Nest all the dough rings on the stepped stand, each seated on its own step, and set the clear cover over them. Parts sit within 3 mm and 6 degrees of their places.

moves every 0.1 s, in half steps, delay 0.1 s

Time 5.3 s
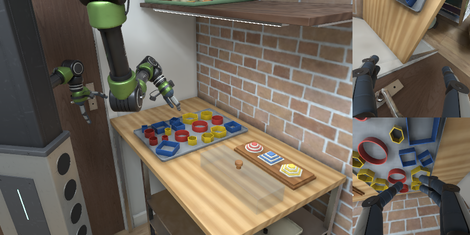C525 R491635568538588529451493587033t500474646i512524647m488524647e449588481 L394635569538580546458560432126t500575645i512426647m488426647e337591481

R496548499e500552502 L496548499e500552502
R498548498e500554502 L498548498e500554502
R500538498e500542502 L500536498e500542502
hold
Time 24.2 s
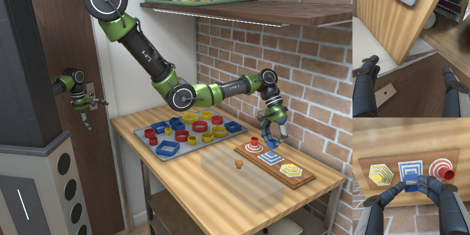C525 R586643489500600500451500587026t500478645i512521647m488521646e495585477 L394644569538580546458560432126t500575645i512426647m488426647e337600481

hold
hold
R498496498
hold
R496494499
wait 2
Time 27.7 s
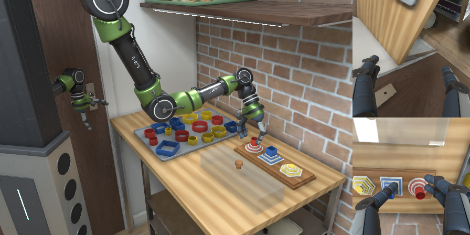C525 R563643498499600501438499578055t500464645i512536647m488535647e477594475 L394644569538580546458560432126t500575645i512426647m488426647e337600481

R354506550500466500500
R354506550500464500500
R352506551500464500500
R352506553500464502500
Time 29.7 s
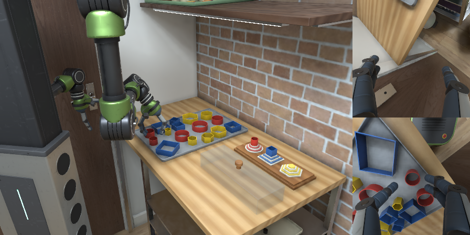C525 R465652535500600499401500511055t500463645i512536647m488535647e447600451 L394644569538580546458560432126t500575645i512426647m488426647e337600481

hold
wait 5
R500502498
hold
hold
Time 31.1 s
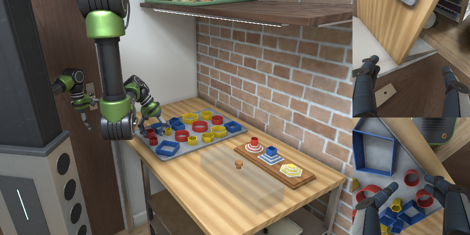C525 R464654535500600500401500511052t500465645i512534647m488534647e447600451 L394644569538580546458560432126t500575645i512426647m488426647e337600481

R500540498t500505500i500494500m500495500
R500528498t500505500i500494500m500495500
Ri500494500m500495500
Rt500505500i500494500m500495500
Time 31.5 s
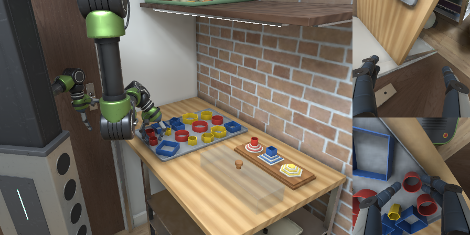C525 R465660535500600500401500511040t500471645i512527647m488528647e447600451 L394644569538580546458560432126t500575645i512426647m488426647e337600481

Rt500505500i500494500m500495500
Rt500499500i500499499m500495500
R500496498t500502500i500497499m500499500
R500474498t500506498i500495498m500497498
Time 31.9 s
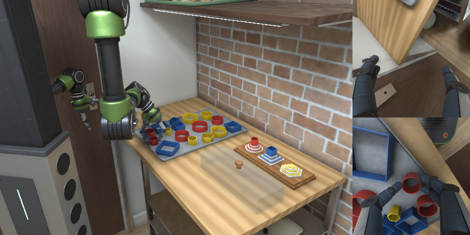C525 R464660535500600500401500511036t500472646i512525647m488524647e447600451 L394644569538580546458560432126t500575645i512426647m488426647e337600481

R506452497t500509497i500494498m500496498
R535436491t500507498i500495499m500496499
R570434482i500494499
R605448473m500495499
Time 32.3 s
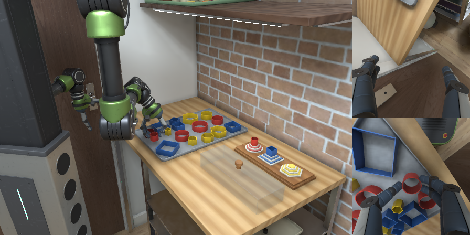C525 R467654535500600500401500511034t500474645i512525647m488525646e446600451 L394644569538580546458560432126t500575645i512426647m488426647e337600481

R627464466t500506499
R638476465t500507498i500492498m500494498
R642482464t500508498m500493498
R644484464
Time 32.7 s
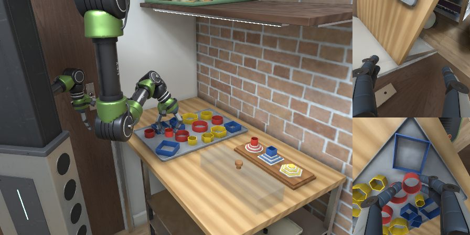C525 R486648530499600500401499511033t500474645i512524647m488524646e444600450 L394644569538580546458560432126t500575645i512426647m488426647e337600481

R644484464
R646484464m500494499
R646484462
R646486464
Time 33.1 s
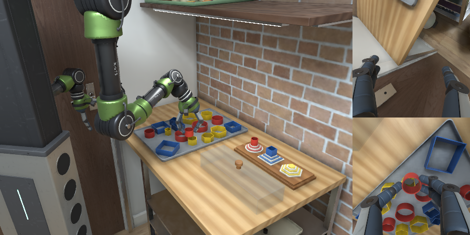C525 R508646525499600500401499511033t500474645i512524647m488524646e443600455 L394644569538580546458560432126t500575645i512426647m488426647e337600481

R646486464
R646486464
R646484462
R644484462
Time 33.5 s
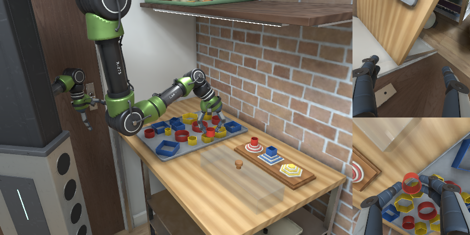C525 R531644520499600500401499511033t500474645i512524647m488524646e450600463 L394644569538580546458560432126t500575645i512426647m488426647e337600481

R644482464
R644482464
R642484464
R633488466
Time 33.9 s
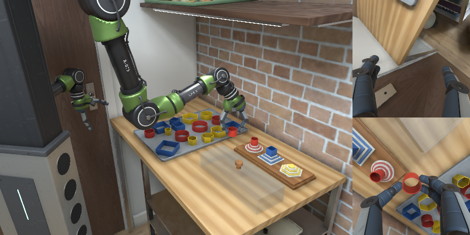C525 R554642514499600500401499511033t500474645i512524647m488524646e462598471 L394644569538580546458560432126t500575645i512426647m488426647e337600481

R615494470
R586504476
R554512484
R527512490
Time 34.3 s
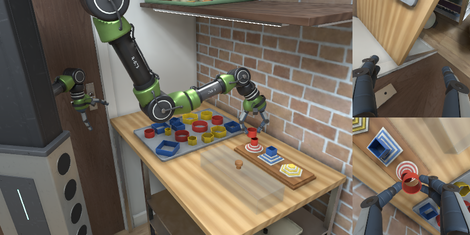C525 R572641510499600500401499511033t500474645i512524647m488524646e476594475 L394644569538580546458560432126t500575645i512426647m488426647e337600481

hold
hold
hold
hold
hold
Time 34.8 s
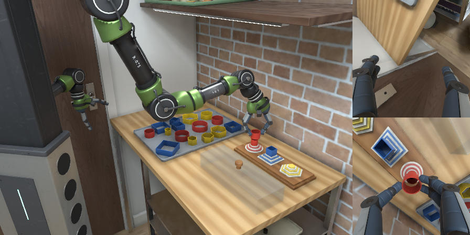C525 R574643509500600500401500511033t500474645i512524647m488524646e479593475 L394644569538580546458560432126t500575645i512426647m488426647e337600481

hold
R498498498
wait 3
R496512499500500502500
R494528499498500502500
R494542499
R496546501
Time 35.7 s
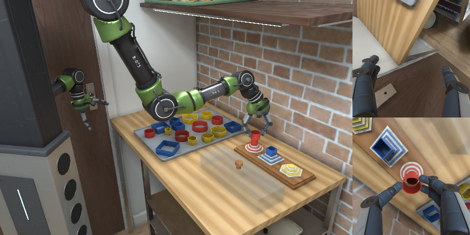C525 R574645509499600500401499511033t500474645i512524647m488524646e479593475 L394644569538580546458560432126t500575645i512426647m488426647e337600481

R498540500
R498528498
R498516498
hold
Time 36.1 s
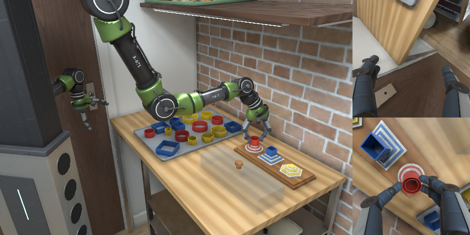C525 R574651510498600499401499511033t500474645i512524647m488524646e479593476 L394644569538580546458560432126t500575645i512426647m488426647e337600481

hold
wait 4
R498496498t500504499i500496499m500497499
Rt500501500i500499500m500499500
R498494498t500498500i500502500m500502500
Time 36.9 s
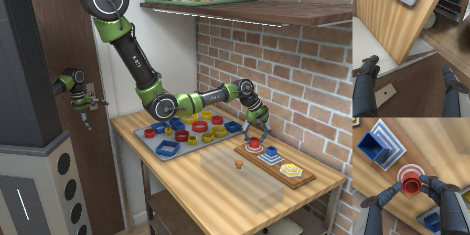C525 R574652510499600499401499511034t500474645i512524647m488524647e479593475 L394644569538580546458560432126t500575645i512426647m488426647e337600481

R496490499t500497500i500503500m500503500
R494472501500502500500t500496500i500504500m500504500
R487454508t500496500i500506500m500505500
R462448531500506500500i500504500
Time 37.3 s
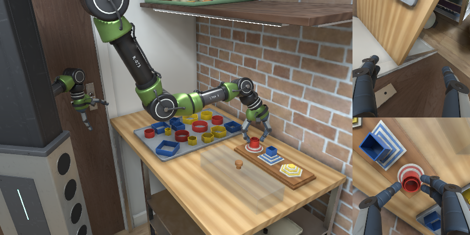C525 R574650510499600499401499511041t500470645i512528647m488528647e479593475 L394644569538580546458560432126t500575645i512426647m488426647e337600481

R433456558500510500500
R408474579500512500500
R395490591502514500500
R390500594500516500500
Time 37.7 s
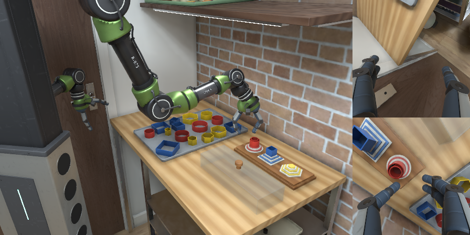C525 R564644519499600499401499516046t500468645i512531647m488531647e475594477 L394644569538580546458560432126t500575645i512426647m488426647e337600481

R388504594500518500500
R388506594500518500500
R388506594502518500500
R388506596502520500500
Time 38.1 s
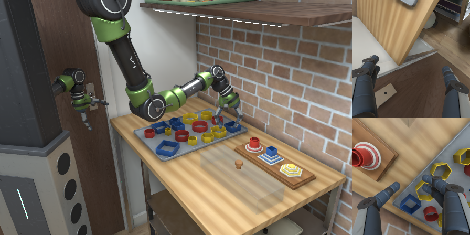C525 R547645534499600499403499525046t500468645i512531647m488531647e468596479 L394644569538580546458560432126t500575645i512426647m488426647e337600481

R388506596502520500500
R388506596500520500500
R390506596500520500500
R388508596500520500500
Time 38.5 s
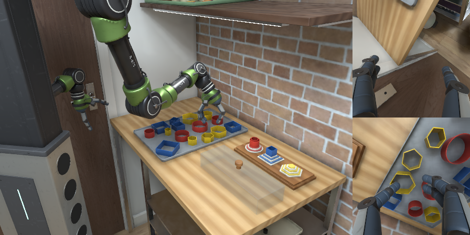C525 R530646549500600500406500535046t500468645i512531647m488531647e464595484 L394644569538580546458560432126t500575645i512426647m488426647e337600481

R388508594500518500500
R388506596500518502500
R388506594500518502500
R390506596502518500500
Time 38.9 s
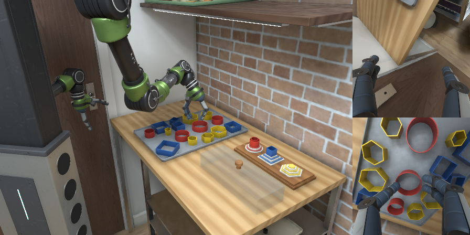C525 R513648564500600499411500545046t500468645i512531647m488531647e462593492 L394644569538580546458560432126t500575645i512426647m488426647e337600481

R392506594502516500500
R399510587500514500500
R411514575500512500500
R433520554
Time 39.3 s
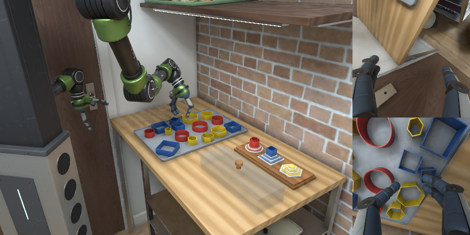C525 R497650579500600499415500552046t500468645i512531647m488531647e459589504 L394644569538580546458560432126t500575645i512426647m488426647e337600481

R456524534
R478518515
R491510505502502502500
hold
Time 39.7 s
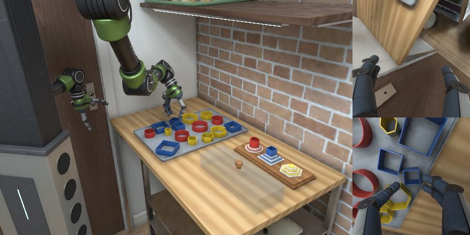C525 R490653585500600499416501555046t500468645i512531647m488531647e457585511 L394644569538580546458560432126t500575645i512426647m488426647e337600481

hold
R500500498500500500500
hold
hold
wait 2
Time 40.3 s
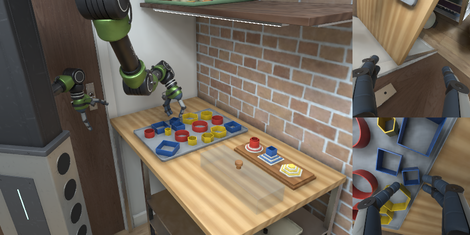C525 R490653585500600500417500555046t500468645i512531647m488531647e457585511 L394644569538580546458560432126t500575645i512426647m488426647e337600481

hold
R500498498
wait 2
R500512498
R498526500
R498536498
R498536500
R498526498
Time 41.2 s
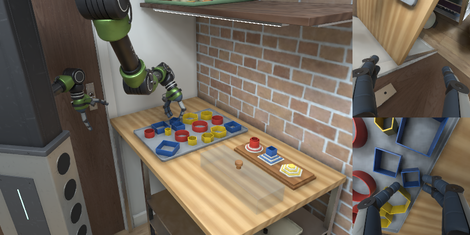C525 R489657585500600500417500555046t500468645i512531647m488531647e457584512 L394644569538580546458560432126t500575645i512426647m488426647e337600481

hold
hold
R500502498
R500500498
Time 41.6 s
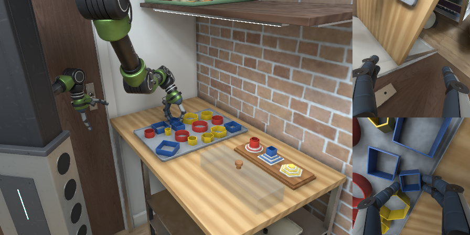C525 R489660585500600500417500555046t500468645i512531647m488531647e457584513 L394644569538580546458560432126t500575645i512426647m488426647e337600481

hold
Rt500503501i500495500m500496500
Rt500504501i500494500m500495500
Rt500504500m500495500
Rt500505500i500494500m500495500
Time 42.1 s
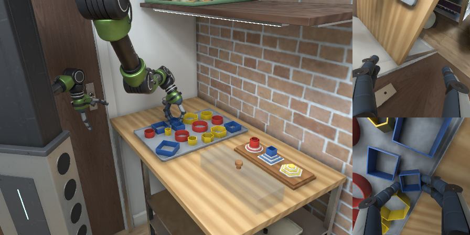C525 R489660585500600500417500555041t500470646i512528647m488528647e457584513 L394644569538580546458560432126t500575645i512426647m488426647e337600481

Rt500501500i500497500m500495500
Rt500502499i500498499m500499499
Rt500506498i500496498m500497499
Rt500510497i500494498m500495498
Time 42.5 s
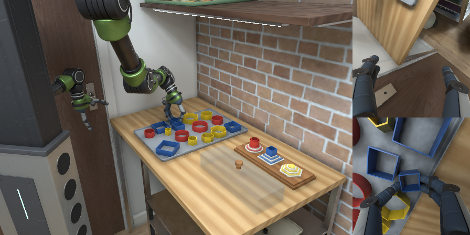C525 R489660585500600500417500555038t500471646i512525647m488526647e457584513 L394644569538580546458560432126t500575645i512426647m488426647e337600481

R500494498i500493498m500494498
R500474498
R503450494
R523434475500502500500m500494499
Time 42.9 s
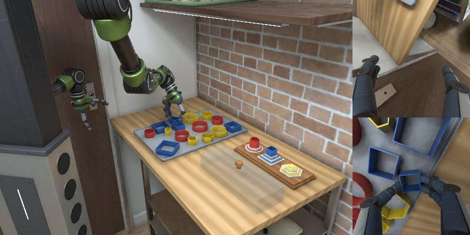C525 R489659585500600500417500555036t500473645i512525647m488526646e457584512 L394644569538580546458560432126t500575645i512426647m488426647e337600481

R548432451500506500500
R572448425500510500500
R590464407500512500500
R601478395500512500500
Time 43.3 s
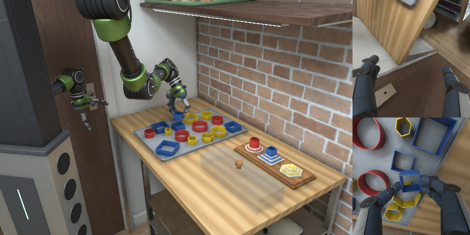C525 R497649578500600500418500558036t500473645i512525647m488526646e459587506 L394644569538580546458560432126t500575645i512426647m488426647e337600481

R604484393500514500500
R606486392500514500500
R606486392498516500500
R606486392498516498500
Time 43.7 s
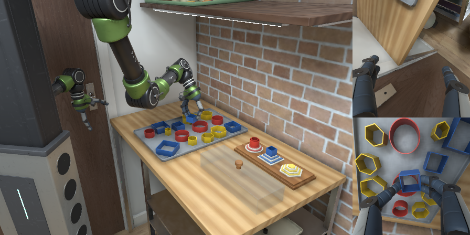C525 R513647562499600500423499564036t500473645i512525647m488526646e462592496 L394644569538580546458560432126t500575645i512426647m488426647e337600481

R604486393498516498500
R604486393500516498500
R604486393500516500500
R606486392500518500500
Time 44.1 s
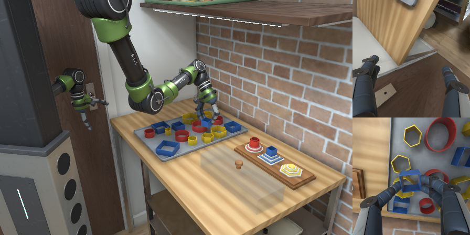C525 R530645545499600500429500570036t500473645i512525647m488526646e466594489 L394644569538580546458560432126t500575645i512426647m488426647e337600481

R606484392500518498500
R606484392500518498500
R604486393500516498500
R604486393500516498500
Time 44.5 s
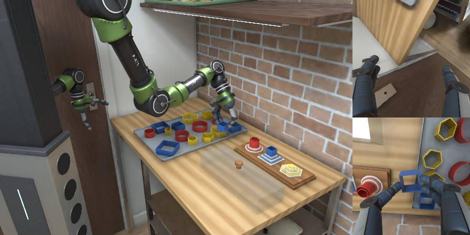C525 R547643529499600500436499576036t500473645i512525647m488526646e471594484 L394644569538580546458560432126t500575645i512426647m488426647e337600481

R604486393498516498500
R604484393498516498500
R604484393498516498500
R604486393500514500500
